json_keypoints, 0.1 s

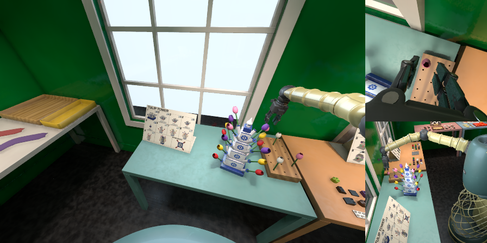R 1018 -395 228, 10 1 -99, 3 -100 -1, 44. Base. Camera 134 22 792, 76 21 -61, 27 -96 0
{"arm": {"points": [1006.5, -396.2, 347.8, 1017.4, -363.3, 228.5, 1019.6, -426.8, 228.2]}, "base": [0.0, 0.0, 0.000]}

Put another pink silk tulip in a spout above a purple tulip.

{"arm": {"points": [1006.3, -397.4, 324.0, 1018.0, -364.9, 204.7, 1020.2, -428.4, 204.6]}}
